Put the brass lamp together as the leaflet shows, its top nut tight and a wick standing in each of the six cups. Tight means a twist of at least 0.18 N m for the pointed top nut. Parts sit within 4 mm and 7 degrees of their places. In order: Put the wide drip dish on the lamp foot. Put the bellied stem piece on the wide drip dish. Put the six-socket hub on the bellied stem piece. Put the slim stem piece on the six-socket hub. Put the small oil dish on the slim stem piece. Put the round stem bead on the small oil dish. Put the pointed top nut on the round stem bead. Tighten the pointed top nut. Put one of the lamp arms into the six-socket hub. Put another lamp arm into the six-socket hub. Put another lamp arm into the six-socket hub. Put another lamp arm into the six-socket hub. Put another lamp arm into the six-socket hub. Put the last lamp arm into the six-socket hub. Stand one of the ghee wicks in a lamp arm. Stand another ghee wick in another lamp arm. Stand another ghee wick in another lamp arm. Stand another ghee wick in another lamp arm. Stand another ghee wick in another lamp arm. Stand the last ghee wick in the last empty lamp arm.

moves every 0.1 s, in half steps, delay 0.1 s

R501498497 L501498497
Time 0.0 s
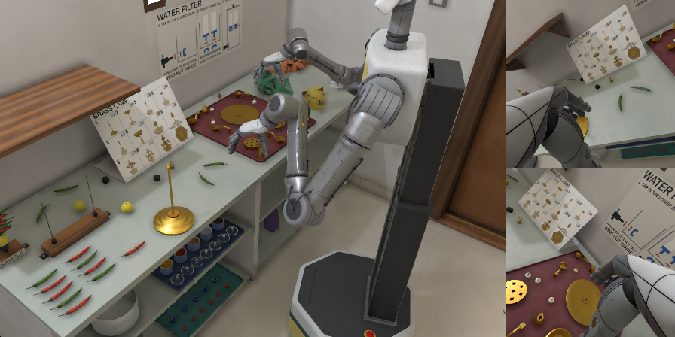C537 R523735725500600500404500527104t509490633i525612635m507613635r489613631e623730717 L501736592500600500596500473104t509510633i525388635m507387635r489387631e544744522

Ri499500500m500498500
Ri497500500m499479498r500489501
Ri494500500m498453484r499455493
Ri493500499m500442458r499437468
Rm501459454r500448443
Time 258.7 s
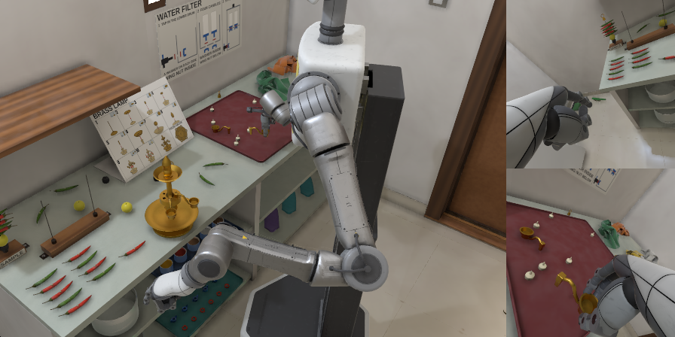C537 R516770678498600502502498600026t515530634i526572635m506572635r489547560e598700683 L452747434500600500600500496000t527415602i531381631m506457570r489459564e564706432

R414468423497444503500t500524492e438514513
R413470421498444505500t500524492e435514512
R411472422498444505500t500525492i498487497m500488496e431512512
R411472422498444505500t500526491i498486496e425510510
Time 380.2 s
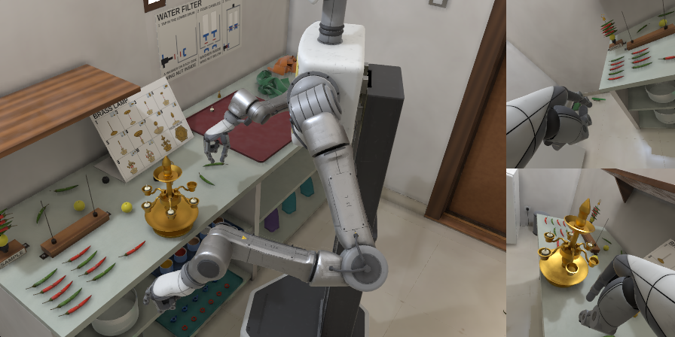C537 R471752606502598481401500488008t516533634i517567635m507547580r489543571e563716677 L452747434500600500600500496000t527415602i531381631m506457570r489459564e564706432

R496516630498542501500e565476521
R496518630500542500500e557480513
R493518629500542500500e549484506
R495518628498542501500e543488502
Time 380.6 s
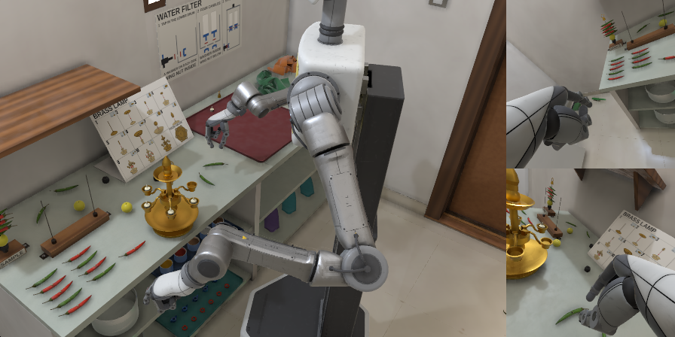C537 R469755630497598479401500515008t516533634i517567635m507547580r489543571e573712681 L452747434500600500600500496000t527415602i531381631m506457570r489459564e564706432

R496518630499544503500e535492499
R495518628501544502500
R495518628501542502500
R495518628499542503500
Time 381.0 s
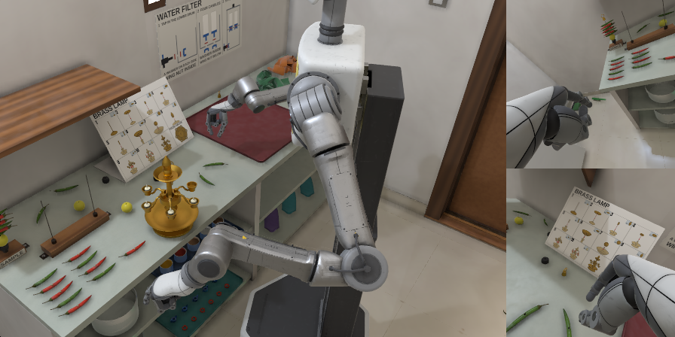C537 R466758658489597478411500546008t516533634i517567635m507547580r489543571e580710681 L452747434500600500600500496000t527415602i531381631m506457570r489459564e564706432

R497520627499542503500
R496522625501544502500e491510491
R496522625501544502500
R494520626501542502500
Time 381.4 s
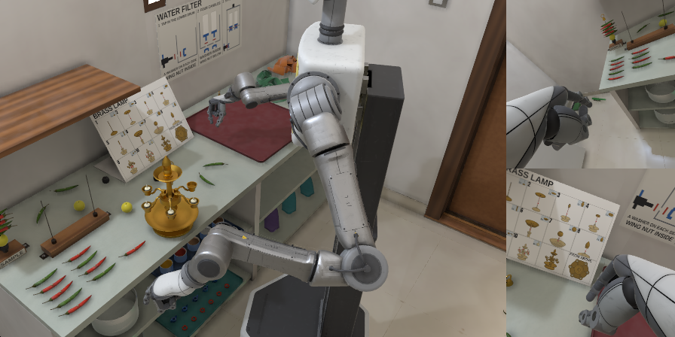C537 R464762685481596481430500571008t516533634i517567635m507547580r489543571e581711680 L452747434500600500600500496000t527415602i531381631m506457570r489459564e564706432

R496520625501540502500
R496522625501538502500
R496522625501530502500e456500509
R495524623501522502500e452490520
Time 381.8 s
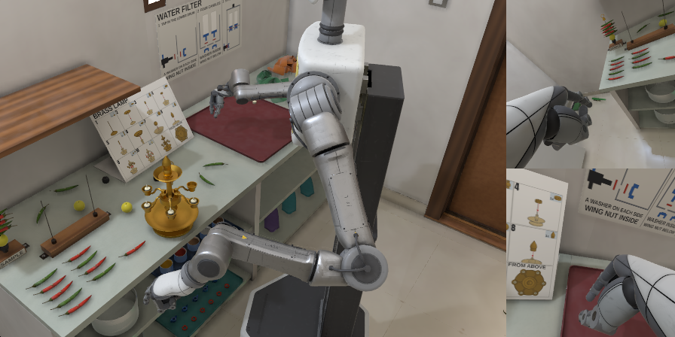C537 R462767713474596486453501589008t516533634i517567635m507547580r489543571e574713679 L452747434500600500600500496000t527415602i531381631m506457570r489459564e564706432

R494524626503518501500e446486521
R494522626503516501500
R495522623502514499500
R494524622502512499500
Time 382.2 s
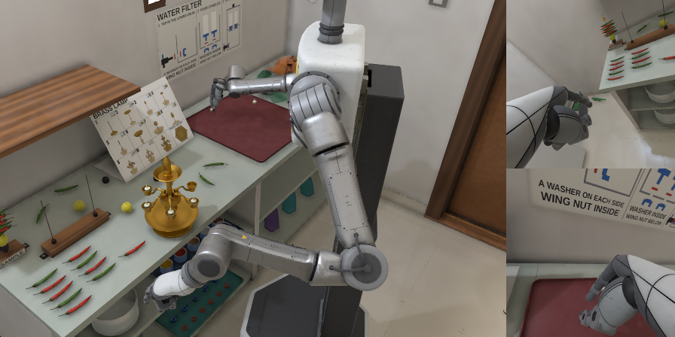C537 R459772740471595489466501594008t516533634i517567635m507547580r489543571e561710684 L452747434500600500600500496000t527415602i531381631m506457570r489459564e564706432

R496530612503512501500
R498538596503512501500
R501540559
R503538525
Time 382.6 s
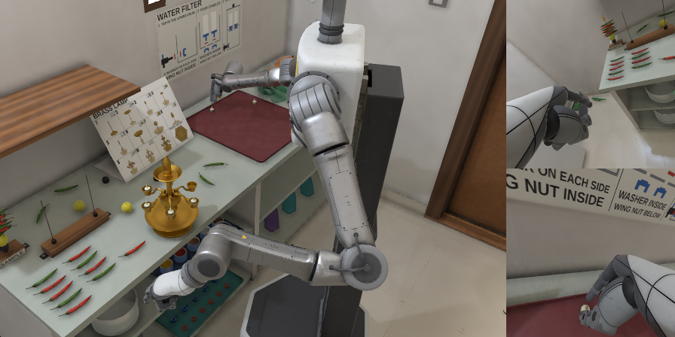C537 R457780764470595490474502596008t516533634i517567635m507547580r489543571e540705686 L452747434500600500600500496000t527415602i531381631m506457570r489459564e564706432

R505526506504502498500
hold
hold
hold
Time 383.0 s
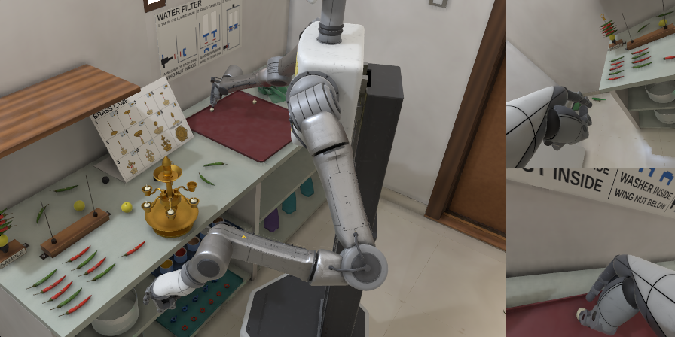C537 R457785767470595492475500597008t516533634i517567635m507547580r489543571e531704684 L452747434500600500600500496000t527415602i531381631m506457570r489459564e564706432

hold
hold
hold
R500498496
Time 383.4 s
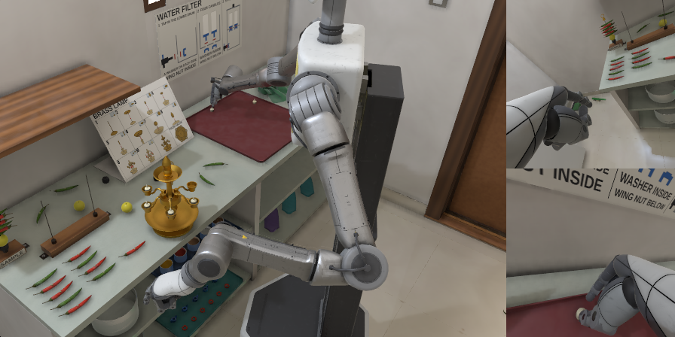C537 R457786767470595492475500597008t516533634i517567635m507547580r489543571e531704684 L452747434500600500600500496000t527415602i531381631m506457570r489459564e564706432

hold
hold
R502514499t500502500
R500528500t501505500i500497500
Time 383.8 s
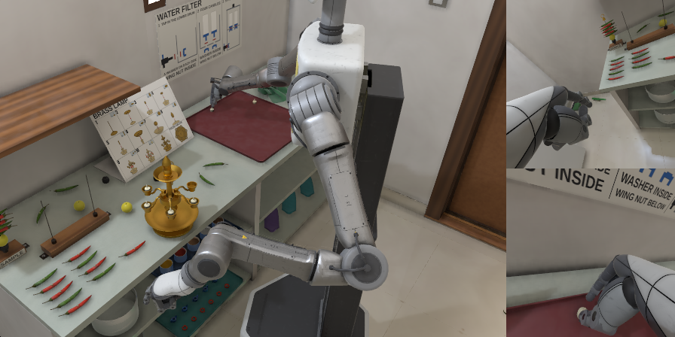C537 R457786767470595492475500597008t516533634i517567635m507547580r489543571e531704684 L452747434500600500600500496000t527415602i531381631m506457570r489459564e564706432

R500518500t501506500i500496500
R502502499t501505500
R504498500500502500500t501505500i501496500
Rt501505500i501496500
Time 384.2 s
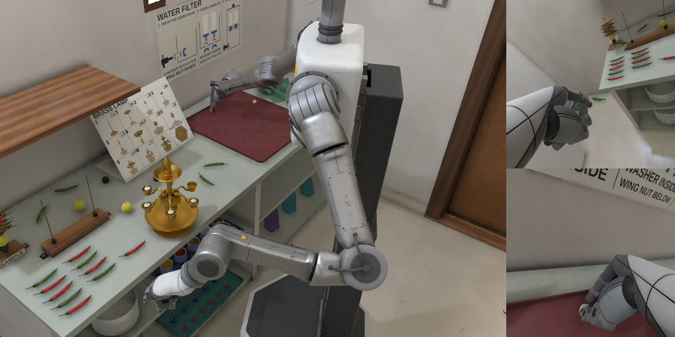C537 R456790767470595492475500597000t517539634i517564635m507547580r489543571e522702682 L452747434500600500600500496000t527415602i531381631m506457570r489459564e564706432

Rt501505500i501496500
Rt501504500i500496500
Rt500502499i500498499
Rt500505498i500494498m500500498r500500498
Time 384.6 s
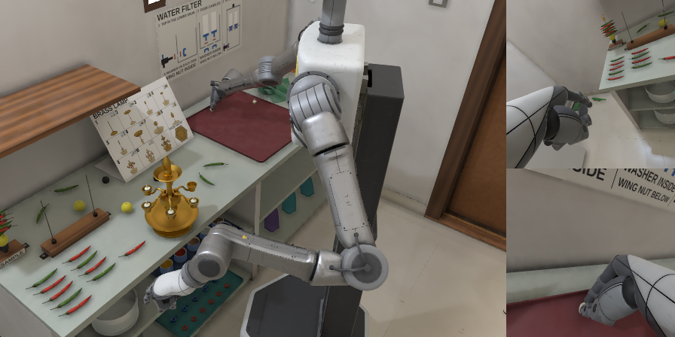C537 R456790767470595492476500597000t517543635i517561636m507547580r489543571e522702681 L452747434500600500600500496000t527415602i531381631m506457570r489459564e564706432

Ri501495498m500500496r500500497
Rt501506498i501494498r500500497
Rt500506498m500500497r500500497
Rt500506498m500500497r500500497
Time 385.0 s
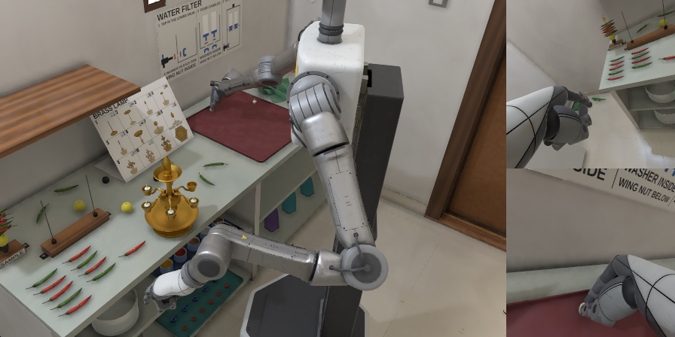C537 R456790767470595492476500597000t517543634i518560635m507547577r489543569e522702681 L452747434500600500600500496000t527415602i531381631m506457570r489459564e564706432

Rt500506498m500500497r500500497
hold
Rt500506498m500500498r500501498
hold
R503496497
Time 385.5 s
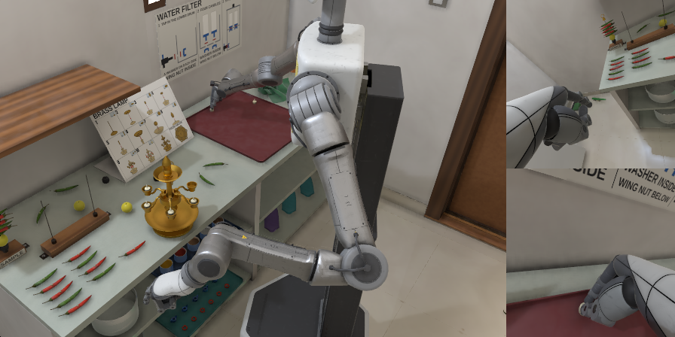C537 R456790767470595492476500597000t517544634i517560635m507548573r489544565e522702681 L452747434500600500600500496000t527415602i531381631m506457570r489459564e564706432

hold
R504496498
hold
hold
